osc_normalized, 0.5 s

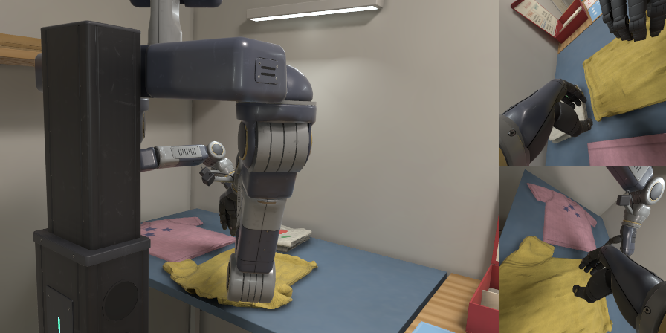R 379 134 133, 7 2 -100, 49 87 5, 36, tips 15 21 124, 21 73 125, 4 73 125, -13 73 122, -27 75 109. L 555 230 100, 7 0 -100, -24 97 -2, 36, tips 14 -21 124, 21 -73 125, 4 -72 125, -13 -73 121, -28 -75 109. Base. Camera -479 -601 484, 78 61 -16, 62 -78 4

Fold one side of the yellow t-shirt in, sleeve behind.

[-0.216, 0.373, -0.116, -0.026, -0.042, 0.251, 0.24, 0.000, 0.000, 0.000, 0.000, 0.000, 0.000, 0.000, 0.000, 0.000, 0.000, 0.000, 0.000, 0.000, 0.000, 0.000, 0.003, -0.037, -0.118, 0.057, -0.027, -0.496, 0.25, 0.000, 0.000, 0.000, 0.000, 0.000, 0.000, 0.000, 0.000, 0.000, 0.000, 0.000, 0.000, 0.000, 0.000, 0.000, 0.000, 0.000, 0.000]
